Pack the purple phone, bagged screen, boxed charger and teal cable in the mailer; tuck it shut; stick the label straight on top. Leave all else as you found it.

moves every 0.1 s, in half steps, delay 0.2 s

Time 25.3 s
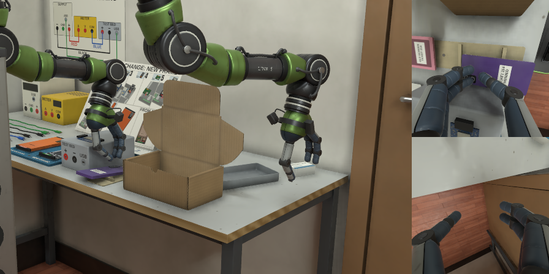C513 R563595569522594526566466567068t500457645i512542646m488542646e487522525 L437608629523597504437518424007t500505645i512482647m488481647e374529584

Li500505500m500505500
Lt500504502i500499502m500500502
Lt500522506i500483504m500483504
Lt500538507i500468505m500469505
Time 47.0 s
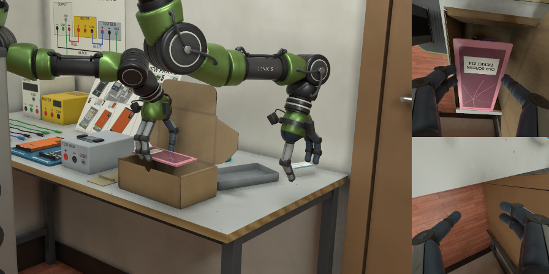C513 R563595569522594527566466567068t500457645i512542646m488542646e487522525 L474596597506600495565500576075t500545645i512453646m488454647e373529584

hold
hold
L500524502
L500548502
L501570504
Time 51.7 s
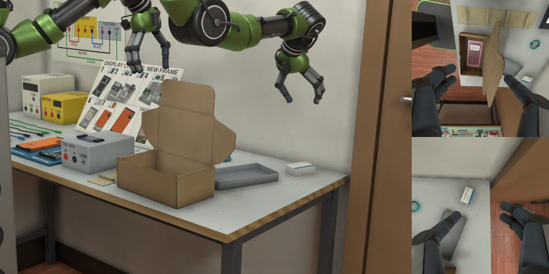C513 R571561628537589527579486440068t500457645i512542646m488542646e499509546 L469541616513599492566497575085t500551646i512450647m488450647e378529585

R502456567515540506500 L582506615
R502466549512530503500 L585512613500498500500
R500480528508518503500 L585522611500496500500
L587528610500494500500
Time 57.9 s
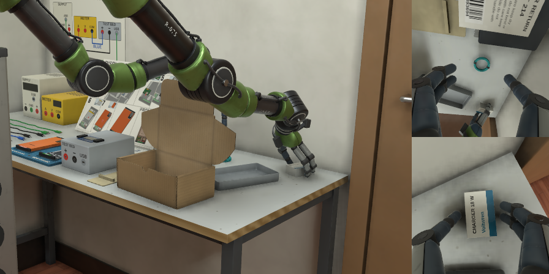C513 R576618646541588523551499414067t500458645i512541646m488542646e504542558 L512595680512599491560500580085t500551646i512450647m488450647e425551620

Rt500505500i500495500m500495500
Rt500505500i500495500m500500501
Rt500505500i500495500
Rt500505500i500495500
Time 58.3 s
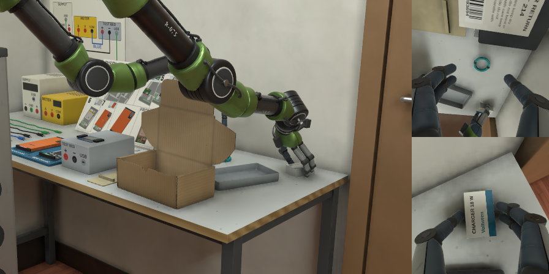C513 R576618645541588523551499414056t500464645i512534647m488540646e504542558 L512595680512599491560500580085t500551646i512450647m488450647e425551620

Rt500505500i500495500
Rt500505499i500496499m500495499
Rt500516495i500487497m500485498
Rt500527490i500478493m500476495
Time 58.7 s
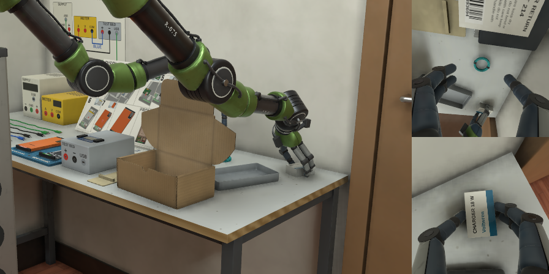C513 R576618646541588523551499414050t500469645i512531647m488540647e504542558 L512595680512599491560500580085t500551646i512450647m488450647e425551620

R496488498t500528489i500474492m500478496
R496466498502498502500t500529489i500470490
R497434496505494505500t500528489
R495402489509490507500
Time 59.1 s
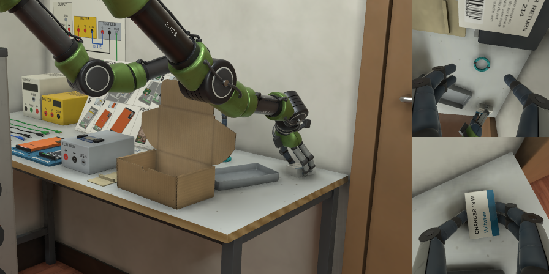C513 R576618645541588523551499414042t500473644i512531647m488532645e503543558 L512595680512599491560500580085t500551646i512450647m488450647e425551620

R492378481511488507500m500482496
R491364475509488507500
R491358475507490507500
R491358473505492507500
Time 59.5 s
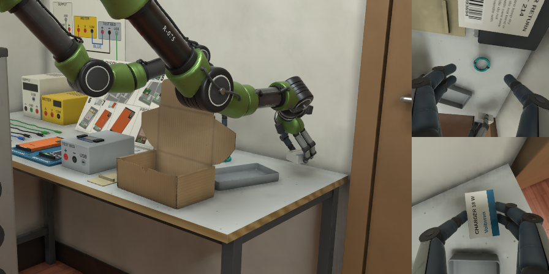C513 R575605644537588529554505416042t500473644i512531647m488532646e502547554 L512595680512599491560500580085t500551646i512450647m488450647e425551620

R491358473505494507500
R489358472507492507500
R487358472507492507500
R486358470509490507500
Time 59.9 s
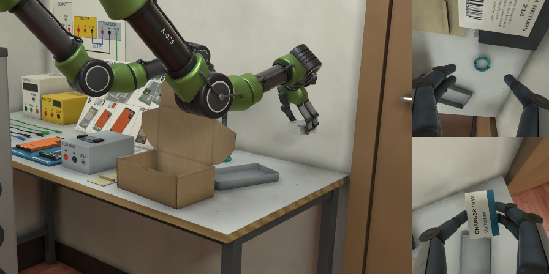C513 R574582640532588534558510420042t500473644i512531647m488532646e502549550 L512595680512599491560500580085t500551646i512450647m488450647e425551620

R481368471507488507500
R479388473507488505500
R467412474505490505500
R449434473
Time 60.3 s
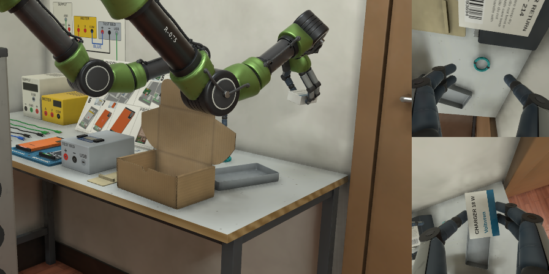C513 R571556635526588541563517424042t500473644i512531647m488532646e507546550 L512595680512599491560500580085t500551646i512450647m488450647e425551620

R426446467504496502500
R402450460504494500500
R385450451508492501500
R375454448510488503500
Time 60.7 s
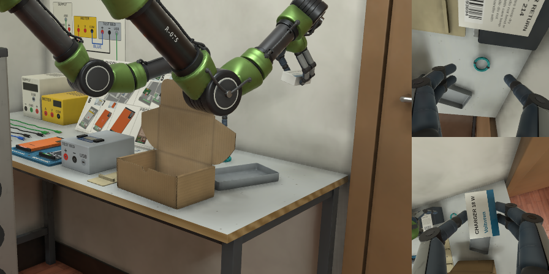C513 R564546631523587543565519427042t500473644i512531647m488532646e506547549 L512595680512599491560500580085t500551646i512450647m488450647e425551620

R371462448512484503500
R370468447511480505500
R370474447511476505500
R370480447513474506500
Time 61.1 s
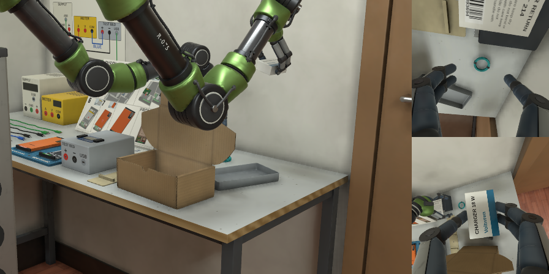C513 R545539623520585549569523432042t500473644i512531647m488532646e498555544 L512595680512599491560500580085t500551646i512450647m488450647e425551620

R368486445513470508500
R368492445511468507500
R368498445511466509500
R370506445509466509500
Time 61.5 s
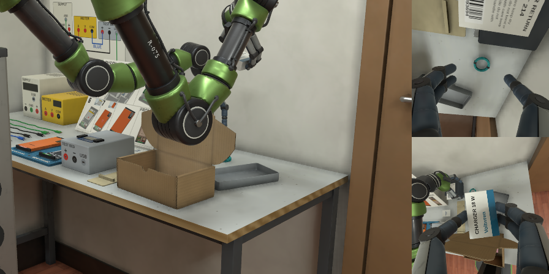C513 R521535613509581558578531446042t500473644i512531647m488532646e487563536 L512595680512599491560500580085t500551646i512450647m488450647e425551620

R370514445507466511500
R370522447505466511500
R371534452500468512500t500527490i500469489
R376548458497470510500
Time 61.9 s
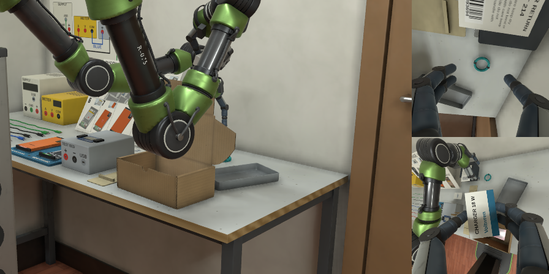C513 R502535605496578563584536461042t500473644i512531647m488532646e480567530 L512595680512599491560500580085t500551646i512450647m488450647e425551620

R387566472491476507500
R403586486488482502500
R423604502485490494500
R444620515484496486500
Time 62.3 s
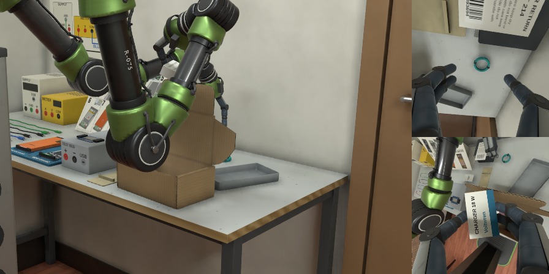C513 R481543598482578560588540475042t500473644i512531646m488532646e467572521 L512595680512599491560500580085t500551646i512450647m488450647e425551620

R463628524485498478500
R479634526486498470500
R491634527489498462500
R501634524491496457500
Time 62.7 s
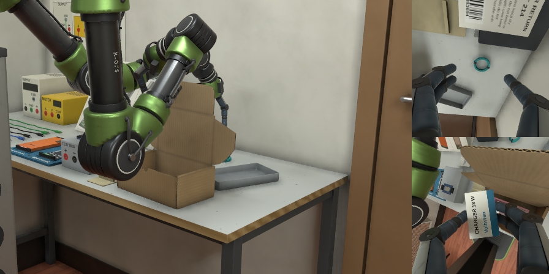C513 R471562600484584552591533475042t500473644i512531646m488532646e456573511 L512595680512599491560500580085t500551646i512450647m488450647e425550620

R505620521493494459500
R508600515496494465500
R507570509497494475500
R503538504
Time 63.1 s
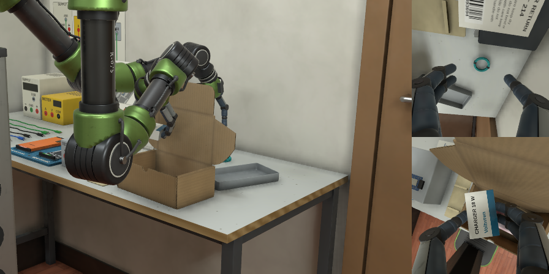C513 R470584604502589546596510476042t500473644i512531646m488532646e453573503 L512595680512599491560500580085t500551646i512450647m488450647e425550620

hold
hold
R498500498
hold
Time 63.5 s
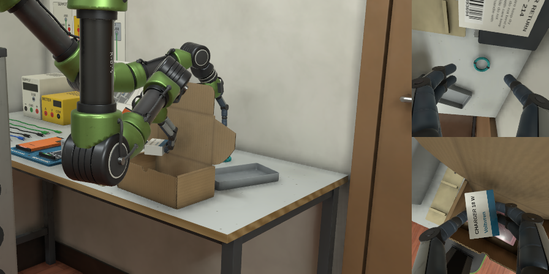C513 R472593605510589545598500478042t500473644i512531646m488532646e452573501 L512595680512599491560500580085t500551646i512450647m488450647e425550620

R498502498
R498520498
R498542500
R498564500
R498574500
